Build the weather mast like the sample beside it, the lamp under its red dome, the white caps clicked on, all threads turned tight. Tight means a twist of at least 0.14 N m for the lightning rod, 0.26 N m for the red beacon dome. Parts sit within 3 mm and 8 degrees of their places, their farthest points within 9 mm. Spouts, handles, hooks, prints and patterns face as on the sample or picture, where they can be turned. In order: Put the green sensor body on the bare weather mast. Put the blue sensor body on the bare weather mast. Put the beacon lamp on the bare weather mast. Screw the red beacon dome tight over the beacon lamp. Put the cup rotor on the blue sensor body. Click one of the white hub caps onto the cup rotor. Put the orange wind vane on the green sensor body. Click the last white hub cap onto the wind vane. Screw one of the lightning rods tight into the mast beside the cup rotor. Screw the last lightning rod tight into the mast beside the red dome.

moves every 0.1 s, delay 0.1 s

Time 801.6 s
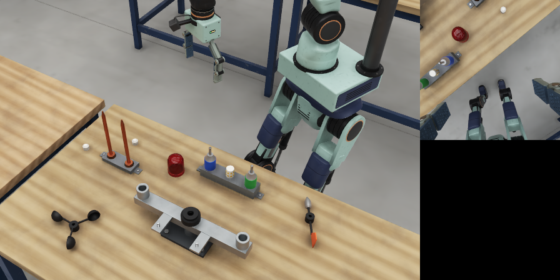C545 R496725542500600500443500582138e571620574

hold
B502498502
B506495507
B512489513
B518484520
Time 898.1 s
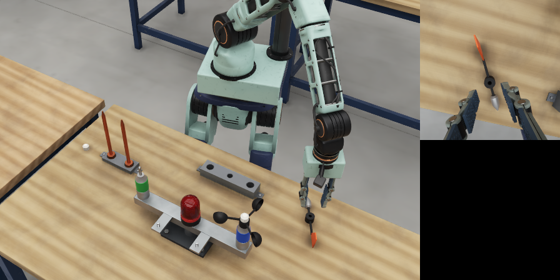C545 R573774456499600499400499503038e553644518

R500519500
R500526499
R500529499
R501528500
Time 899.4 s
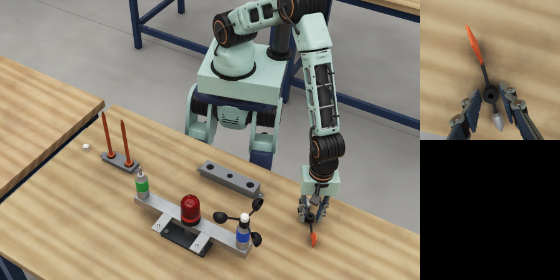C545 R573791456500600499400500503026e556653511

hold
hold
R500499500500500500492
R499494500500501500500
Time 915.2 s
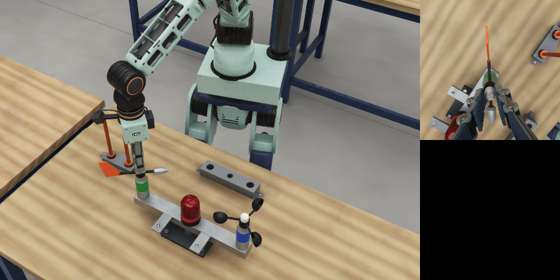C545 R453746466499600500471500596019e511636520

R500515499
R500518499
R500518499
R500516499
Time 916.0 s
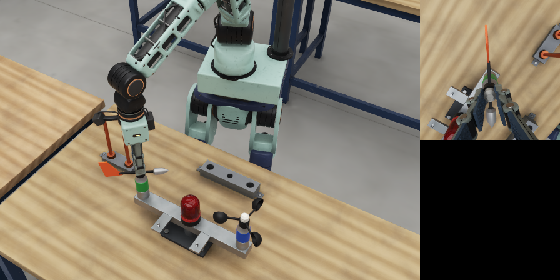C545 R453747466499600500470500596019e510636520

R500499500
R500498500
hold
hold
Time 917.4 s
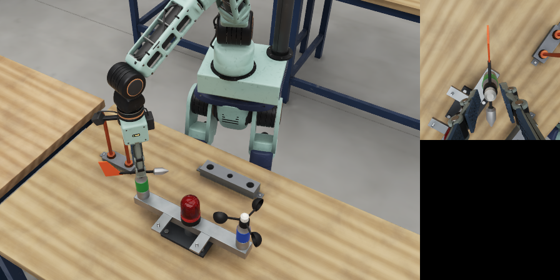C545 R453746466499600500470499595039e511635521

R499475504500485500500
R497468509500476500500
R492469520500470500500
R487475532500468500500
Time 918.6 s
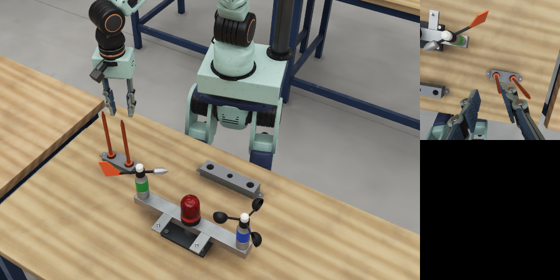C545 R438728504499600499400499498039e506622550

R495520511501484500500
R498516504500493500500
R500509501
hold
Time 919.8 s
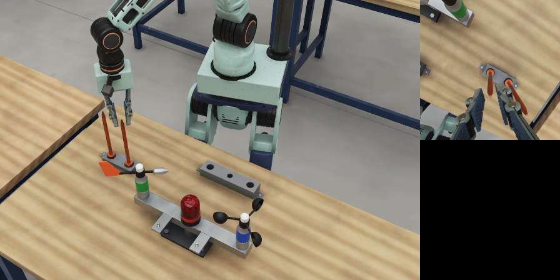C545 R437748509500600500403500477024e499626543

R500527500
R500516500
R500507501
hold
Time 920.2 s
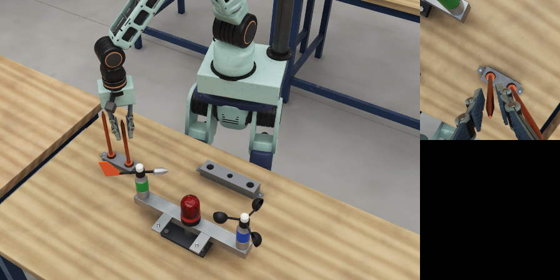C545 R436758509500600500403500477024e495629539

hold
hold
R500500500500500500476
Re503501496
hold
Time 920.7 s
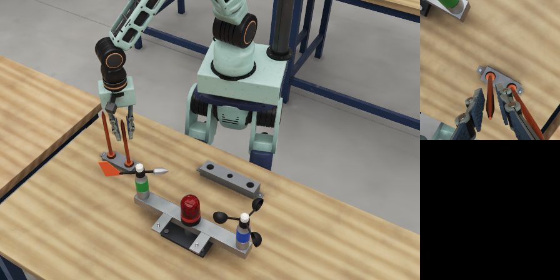C545 R437758509500600500403500477021e496629538

hold
hold
hold
R500496500
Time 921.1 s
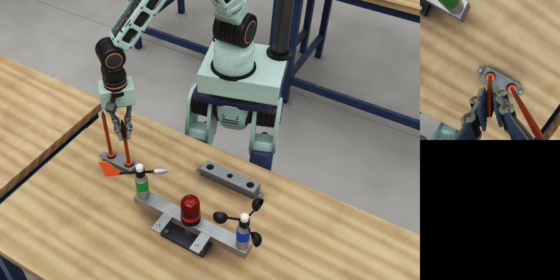C545 R436758509500600500403499477010e496629538

R500488500
R500474499500495501500
R501457499500487501500
R503446496500479500500
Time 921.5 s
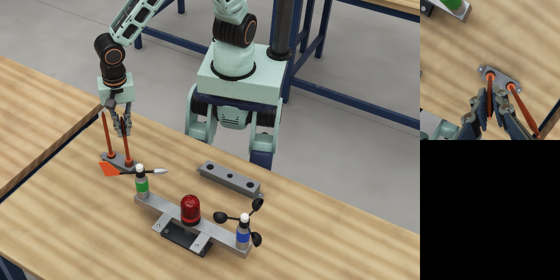C545 R437751509499600500404499472010e500625544

R505441491500472500500
R509441485500467500500
R514443479500466500500
R519449471500466500500
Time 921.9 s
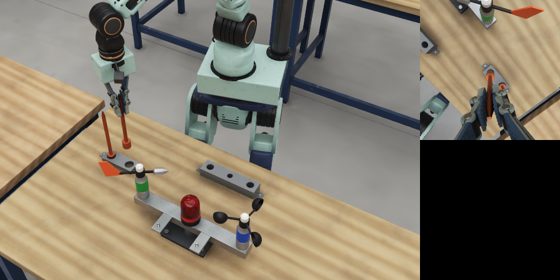C545 R440725504499600500425500434010e507621553

R523456464500466500500
R527464458499466500500
R530472455499467500500
R532480452500467500500
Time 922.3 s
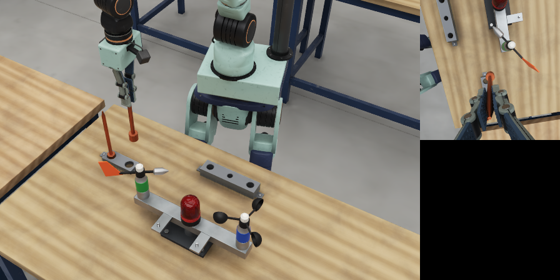C545 R450707487499600500468500405010e509621552

R532487450500467500500
R533494448499466499500
R534499448499466499500
R533505450499467500500
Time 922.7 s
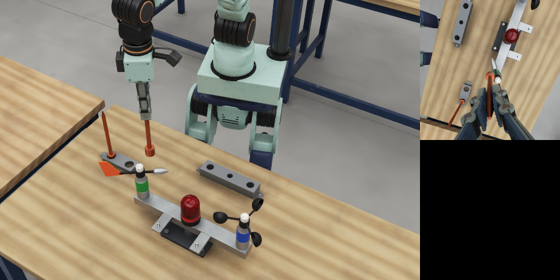C545 R465703465500600501519501402010e508625540

R533510450499467500500
R532516451499467500500
R531522452499467500500
R529528455499467499500
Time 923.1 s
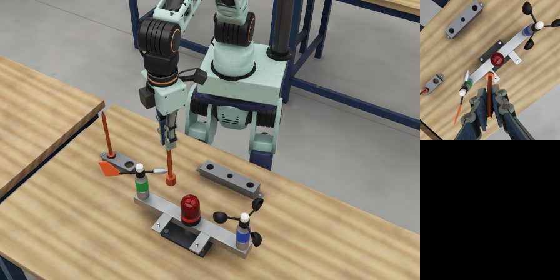C545 R479709443499600501565501424010e507633525

R527533458499467499500
R521536467499470500500
R514535478499475500500
R508533487499479500500e489514488
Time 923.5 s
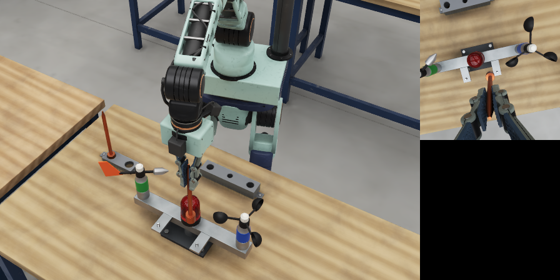C545 R490724426499600501592501462010e506644512

R504526493499486500500e483511494
R501519497499493499500e486507497
R500510500500497499500e492503499
hold
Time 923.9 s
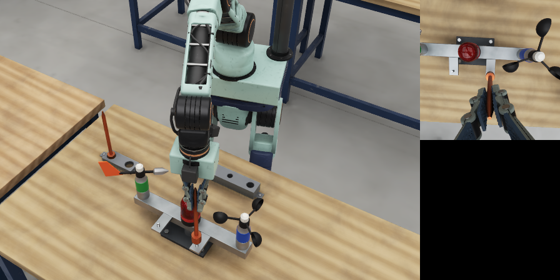C545 R492735423500600500598500479010e501647510

hold
R500499501
hold
R500500500
R500502501
R500504501
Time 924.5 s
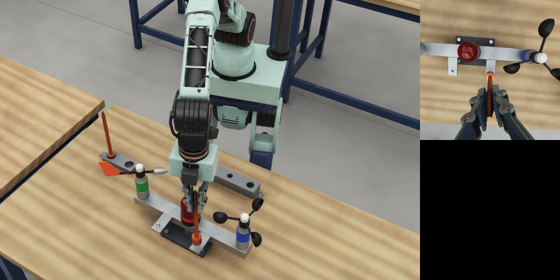C545 R492736423500600500598500480010e500647510

R499504500
R500504500
R500503500
R500503501
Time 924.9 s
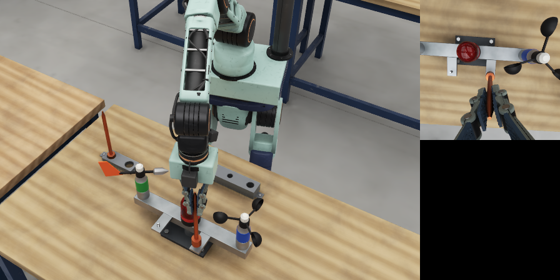C545 R492738423500600500598500480010e500648509

R500503501
R500504500
R500503500
R500502500
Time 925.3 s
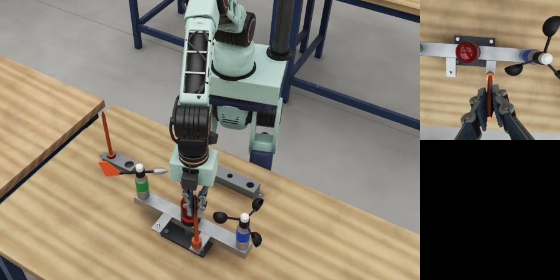C545 R492740423500600500598500480011e500648509

hold
hold
R500501501500516500500
R500501501500533500500
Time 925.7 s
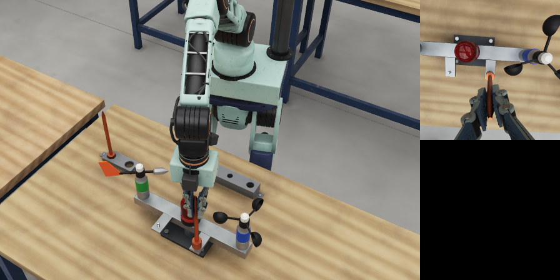C545 R492740423500600499596500471010e500648509

R500501501500545500500
R500501501501551500500
R499501501501554500500
R499502501501555500500
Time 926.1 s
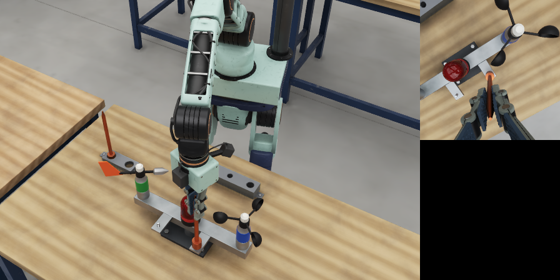C545 R492740423500600499551500414010e505647508

R500502501500555500500
R500502502500555500500
R500502502501556500500
R499502501501555500500
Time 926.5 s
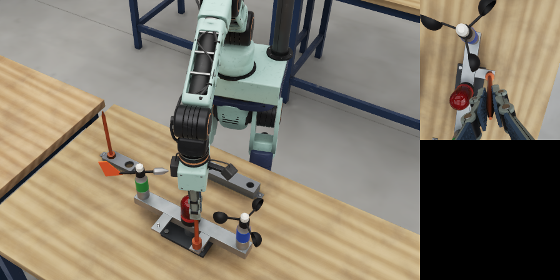C545 R492740423500600499470499405010e509647508

R499502502501555500500e514502496
R500502502501555500500
R500502502501555500500
R500502502501556500500
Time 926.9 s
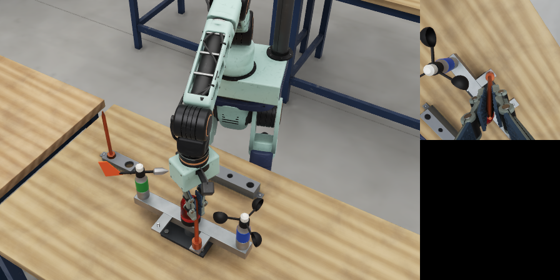C545 R492740423500600499409499458010e515647507

R500502502501556499500
R500502502501555499500
R500502502501555499500
R500503502502555500500e514506494
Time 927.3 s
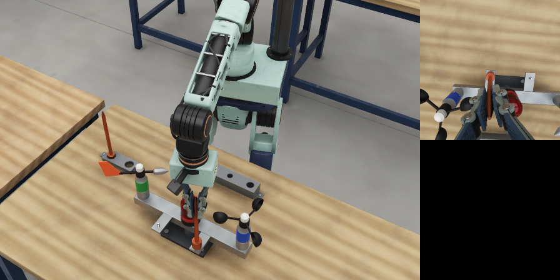C545 R492740423500600499408500540010e519648505

R500503502502555500500
R500503502501555500500
R500503502501555500500
R500503502501556499500
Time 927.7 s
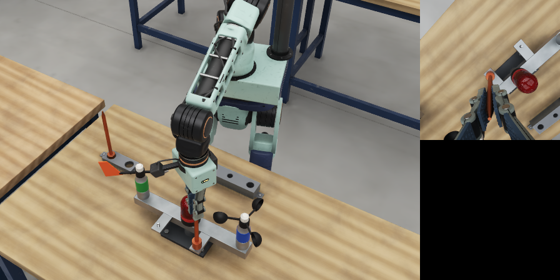C545 R492740423500600499468501595010e525650504

R500503502501556499500
R500503502501555500500
R500503502502555500500e514510494
R500503502502555500500
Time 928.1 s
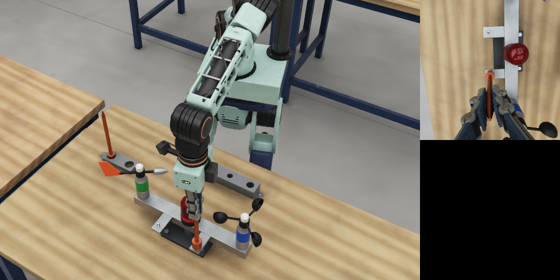C545 R492740423500600499549501587010e529653502

R500503502502555500500
R500503502501555500500
R499503502501555500500
R499504502502553500500
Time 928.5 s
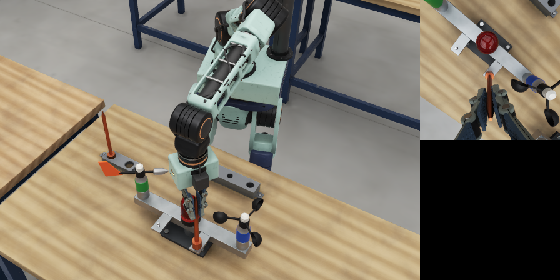C545 R492740423500600499598500521010e534656500

R499504502502547500500
R499504502502539500500
R499504502501522500500
R499504502501507500500
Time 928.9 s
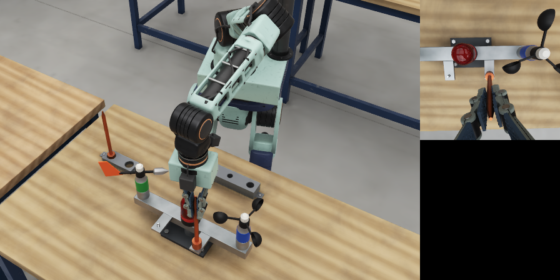C545 R492740423500600499594500467010e536658499

hold
hold
R500499500500500500500
hold
hold
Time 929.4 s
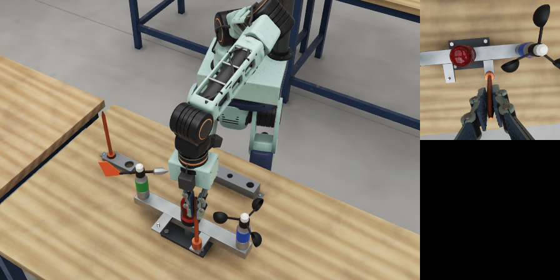C545 R492740423500600499594500465010e536658499

hold
R499500500500500500512
hold
R500500500
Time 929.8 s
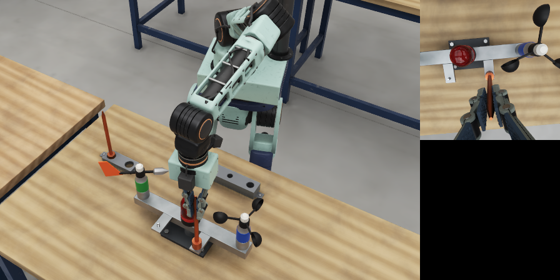C545 R492740423500600499594500465021e536658499

hold
R501501500500498500500
R500502501501487500500
R500504501501472500500
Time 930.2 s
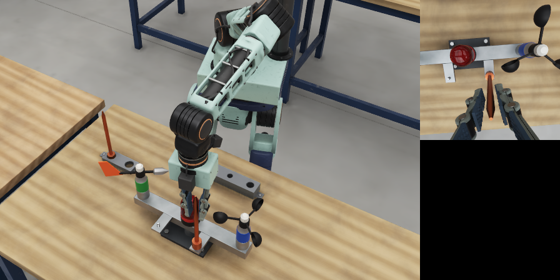C545 R492741423500600500596500473023e536658499

R499503501500459500500
R499501501499450500500
R500499500499445500500
R500500500499445500500
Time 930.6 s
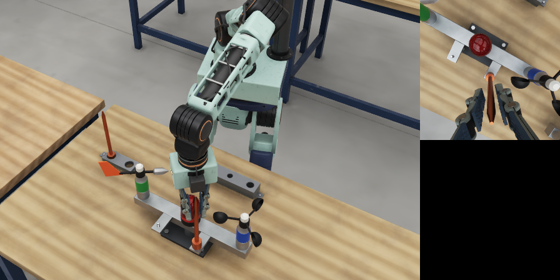C545 R492741424500600500590501543023e532655501

R501500500500445500500
R500500500500445500500e492496502
R500499499499445500500
R500500500499445500500
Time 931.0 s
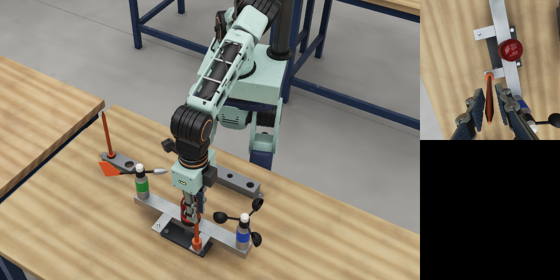C545 R492741423500600500529501596023e528652502

R500500500500445500500
R500499500500445500500
R501500500500445500500
R500500500500445500500
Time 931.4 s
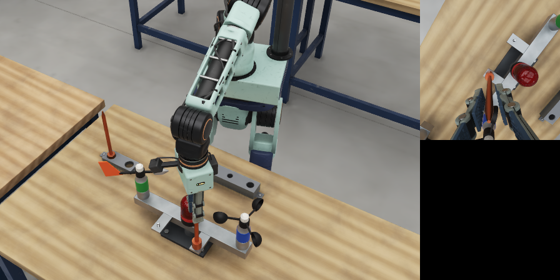C545 R492741423500600500448500585023e523650504

R500500500499445500500
R500499500499444500500
R500499500500445500500
R500500499500446500500e492500501
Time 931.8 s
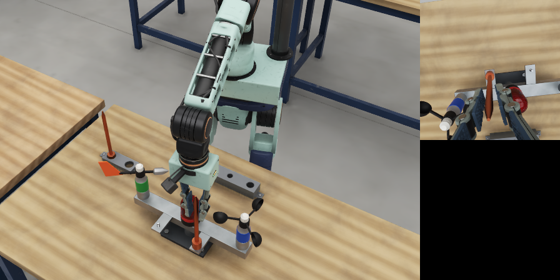C545 R492741423500600500402500518023e517648505

R500500500500445500500
R500500500500445500500
R500499500500445500500
R500500500500445500500
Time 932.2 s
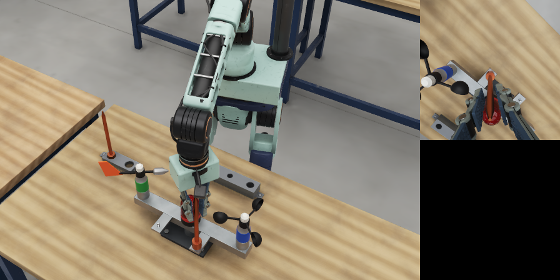C545 R492741423500600500420500439023e513648506

R500500500499445500500
R500500500499444500500
R500500500500445500500
R500500500500445500500
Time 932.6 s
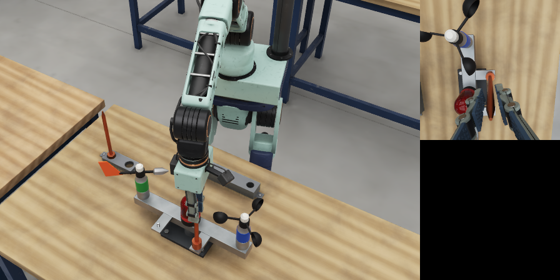C545 R492741423500600500492500400023e507648508

R500500500500445500500
R500500500500445501500
R500500499500445501500
R500500499500445500500
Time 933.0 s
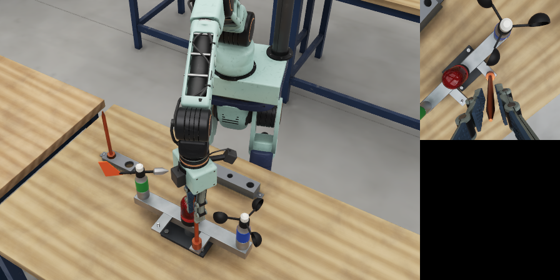C545 R492741423499600500569501427023e502648508

R500500500500451499500e492501502
R500500500500460500500
R500500500500475500500
hold
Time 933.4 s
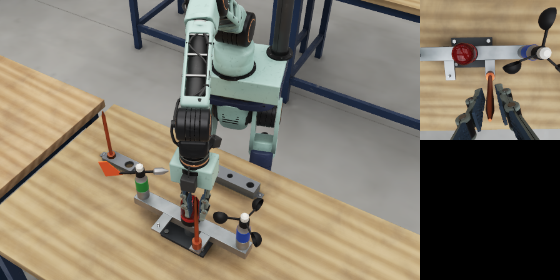C545 R492741423500600500598500478023e499649509

hold
hold
R500500500500500500477
hold
hold
